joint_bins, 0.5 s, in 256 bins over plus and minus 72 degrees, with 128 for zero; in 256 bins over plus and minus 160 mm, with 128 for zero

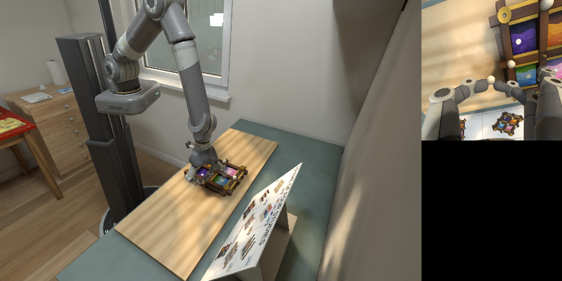R joints 26 46 -3 116 1 21 -90, 469 -223 95, 0 -1 -100, 64 77 0, 9, tips 0 -19 159, 30 101 174, 0 13 160, -30 94 176. Torso joints 884. Base. Camera 622 -885 729, -15 83 -54, 98 19 1

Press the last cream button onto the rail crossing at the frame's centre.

101 130 128 130 132 125 149 0 128 128 128 128 128 128 128 128 128 128 128 128 128 128 128 128
